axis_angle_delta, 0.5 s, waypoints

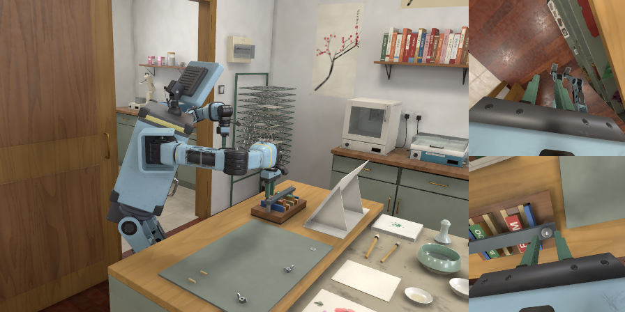R 534 -167 127, 0 0 -100, -65 -76 0, 30. L 342 307 240, 0 0 -100, 1 -100 0, 30. Base. Camera 196 -1764 742, 10 96 -26, 100 -9 4

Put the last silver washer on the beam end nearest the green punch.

right position: 0.0 0.0 1.6; rotation: -0.06 1.00 0.01 0.1
left position: 0.0 0.0 0.0
